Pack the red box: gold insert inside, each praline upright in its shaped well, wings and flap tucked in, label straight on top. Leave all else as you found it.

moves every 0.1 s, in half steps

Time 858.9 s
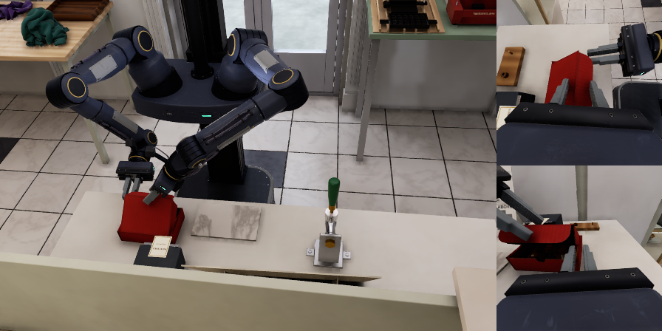C544 R391754483495517402400494504014e359679525 L412744475433574503518512598041e519678506

R452476502537444524500
R460480491540440526500e478344565
R476484468541438525500e497368562
R489488450540444524497e504406550
R492490457529462518500e497448535
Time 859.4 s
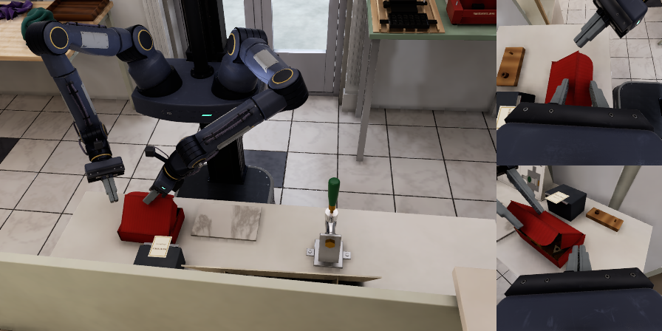C544 R383749475534552421415481451001e353645540 L411744475433574503518512598041e518677506

R496494478516480512497e490480520
R500498490511488505500e482498514
R504500491508488503500e466508517
R503498490506488505500e451518524
R505500494508488503500e436530530
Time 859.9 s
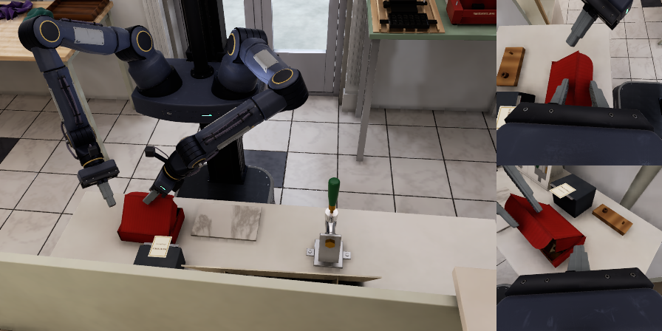C544 R383749472540560431422482440000e347644545 L411744475433574503518512598041e518677506

R514506498510486503500e415554540
R507502493508488503500e399580551
R501496486505490506500e395606560
R511498485505488506500e405644557
R507494487504490505500e420676560
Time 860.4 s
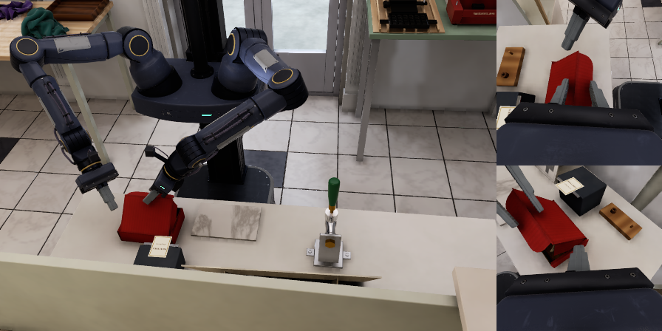C544 R385750469543566439429483431000e323666558 L411744475433574503518513598041e519677506

R482482477507488507500e451664544
R475478460518474513500e501602488
R497486449529458518500e543548430
R527498448530454517500e572516394
R544510456527458517500e586504392
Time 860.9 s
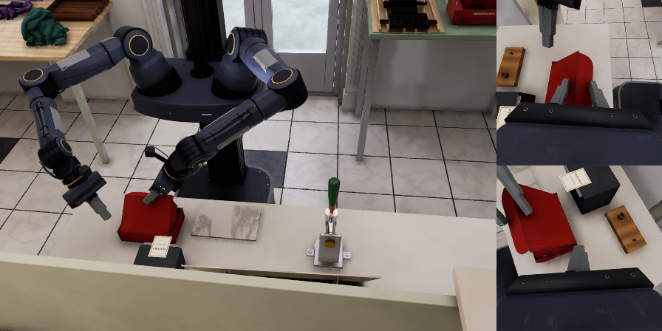C544 R384749457548581467455491411000e325690551 L411745475433574503518512598041e518677506

R559522463524464515500e596508397
R569528466519468514500e604512407
R568536475513480509500
R560538482505490506500
R550540489
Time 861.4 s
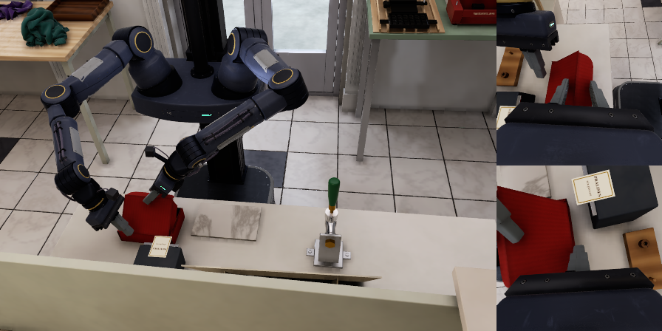C544 R400757450545588488474500404000e347693531 L411744475433574503518512598041e518677506

R546536494
R538526502
R525516510 L500500500
L499508494493500503500
R504500505 L498518489486500502500
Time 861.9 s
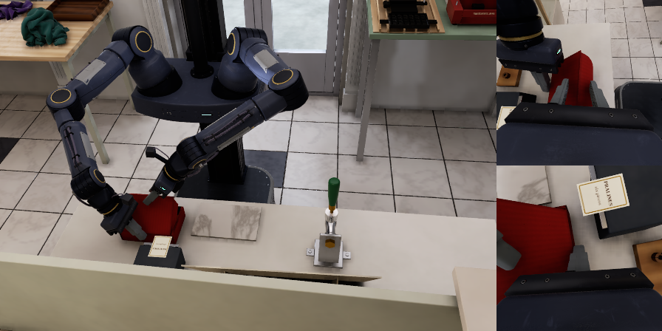C544 R407762451545588487473500404000e351696529 L411746474432573501518515597041e519678506

L499524487486500502500
L500524490489500502500
L502524497486500502500
L504522505483500503500
L503520510489500502500
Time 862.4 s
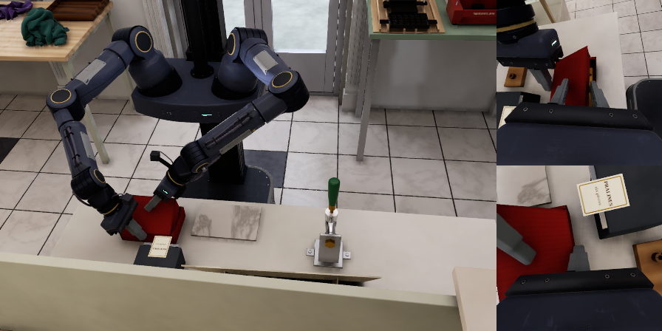C544 R407762451545588487473500404000e350696529 L411752473430571492518528594041e519679506

L505522511496500502497e504516501
L503522512508500499509e503524500
L502520514518498496500e495530496
L499518514524500495500
L500520517526500494500
